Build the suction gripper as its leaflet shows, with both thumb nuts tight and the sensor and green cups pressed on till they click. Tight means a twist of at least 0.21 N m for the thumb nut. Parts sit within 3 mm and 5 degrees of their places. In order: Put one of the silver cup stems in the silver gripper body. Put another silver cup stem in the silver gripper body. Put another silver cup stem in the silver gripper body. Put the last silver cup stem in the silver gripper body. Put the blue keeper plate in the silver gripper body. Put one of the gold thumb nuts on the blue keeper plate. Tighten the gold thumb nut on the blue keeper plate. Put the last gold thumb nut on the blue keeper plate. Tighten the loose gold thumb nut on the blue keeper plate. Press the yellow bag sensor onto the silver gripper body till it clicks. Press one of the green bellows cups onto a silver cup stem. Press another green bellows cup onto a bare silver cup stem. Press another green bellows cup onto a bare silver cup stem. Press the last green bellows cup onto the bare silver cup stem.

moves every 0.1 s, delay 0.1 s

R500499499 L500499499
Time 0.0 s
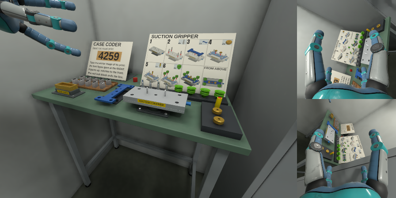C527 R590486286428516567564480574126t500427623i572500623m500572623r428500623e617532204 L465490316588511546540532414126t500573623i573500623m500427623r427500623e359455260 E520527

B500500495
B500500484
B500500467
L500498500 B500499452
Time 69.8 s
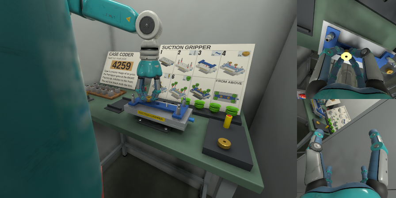C523 R608487217486516598596480517126t500427623i572500623m500572623r428500623e578534136 L502540347500600500589500546021t500516623i517500623m500483622r483500622e433464354 E559523

L499497500499554499500
L499498500499554499500
L499497500500554499500
L499497500500554500500
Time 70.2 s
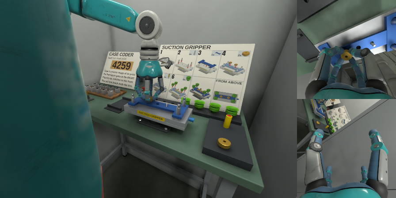C523 R608487217486516598596480517126t500427623i572500623m500572623r428500623e578534136 L502540347500600500597500476021t500516623i517500623m500483622r483500622e433464354 E559523

L499497500500554500500
L499497500500554500500
L499497500499554500500
L499497500499554500500e501497500
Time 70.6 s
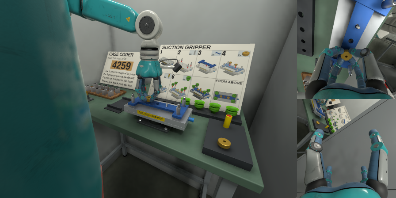C523 R608487217486516598596480517126t500427623i572500623m500572623r428500623e578534136 L502540347500600500540500409021t500516623i517500623m500483622r483500622e433465354 E559523

L500497500499555499500
L500497500500554499500
L500497500500554499500
L500497500500554500500
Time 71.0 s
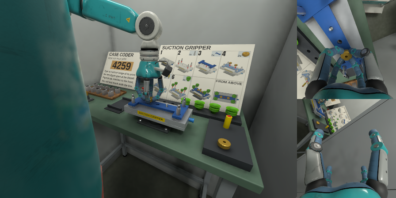C523 R608487217486516598596480517126t500427623i572500623m500572623r428500623e578534136 L502540347500600500460500408021t500516623i517500623m500483622r483500622e433464354 E559523

L500497500500554500500
L500497500499554500500t500489495i486501493m500513494r514501493
L500497500499555500500t500496498i495500498m500505498r505500498
L500497500500550500500t500501500i501500500m500499500r499500500
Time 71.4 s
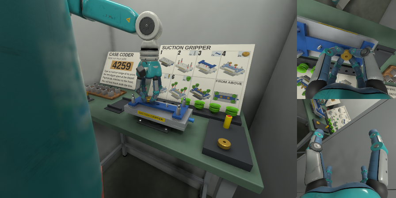C523 R608487217486516598596480517126t500427623i572500623m500572623r428500623e578534136 L502540347500600500406500466021t500517623i518500623m500482622r483500623e433465354 E559523

L500497500500532499500t500502500i502500500m500498500r498500500
Lt500503500i503500500m500497500r497500500
Lt500503500i503500500m500496500r496500500
Lt500506499i505500500m500495500r495500500
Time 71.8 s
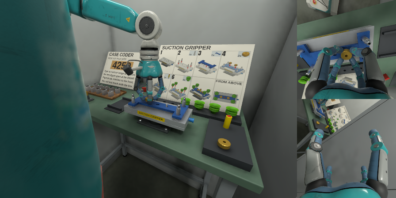C523 R608487217486516598596480517126t500427623i572500623m500572623r428500623e578534136 L502540347500600500400500493028t500521624i521500623m500479622r480500623e433465354 E559523

Lt500504499i504500500
L499499499
L499499499500496500500m500499501
L499499499500478501500r499500500e503496500
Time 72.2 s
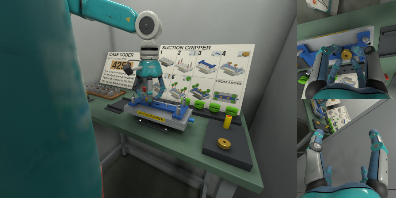C523 R608487217486516598596480517126t500427623i572500623m500572623r428500623e578534136 L502540347500600500400500491036t500525623i525500623m500476623r476500623e433465354 E559523

L500498500500458501500
L500498500501448500500
L499499500501446500500
L499499499500446500500
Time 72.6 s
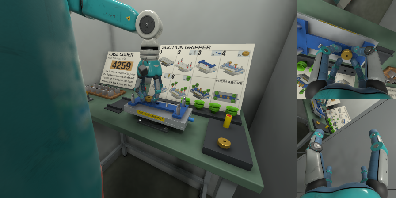C523 R608487217486516598596480517126t500427623i572500623m500572623r428500623e578534136 L502540347500600500430500428036t500525623i525500623m500475623r475500623e433463354 E559523

L499499499500445500500
L499499500500446501500
L499498500501446501500
L500498500501446500500
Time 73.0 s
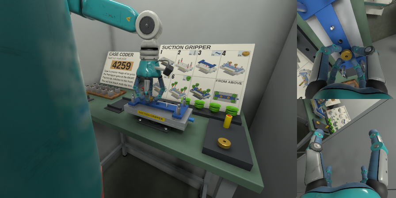C523 R608487217486516598596480517126t500427623i572500623m500572623r428500623e578534136 L502540347499600500506500400036t500525623i525500623m500476623r475500623e433464354 E559523

L500498499501446500500
L500498500500446500500
L500499500500446500500
L499499500501446500500
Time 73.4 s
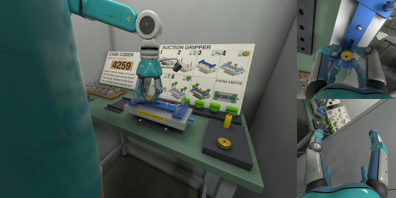C523 R608487217486516598596480517126t500427623i572500623m500572623r428500623e578534136 L502540347500600500576500436036t500525623i525500623m500476623r475500623e433464354 E559523

L499498499501446501500
L499498499500446501500
L500498500500446500500e501497500
L500498500501446500500
